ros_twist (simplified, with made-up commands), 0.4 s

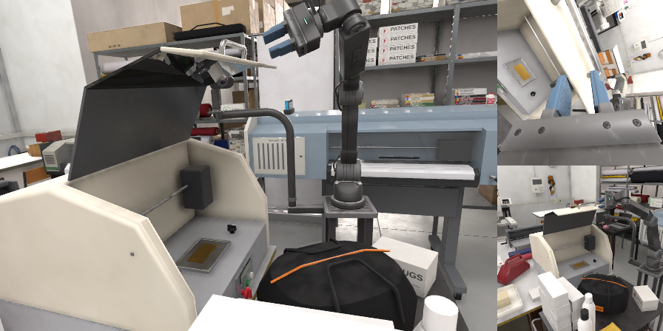R 406 -248 560, 13 -93 -34, -33 -37 87, 30. Camera 1161 -192 461, -95 -16 -25, -15 99 -6

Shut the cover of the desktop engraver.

twist: {linear: {x: 0.002, y: -0.082, z: 0.033}, angular: {x: -0.12, y: 0.44, z: 0.47}}
gripper: {position: 0.030}
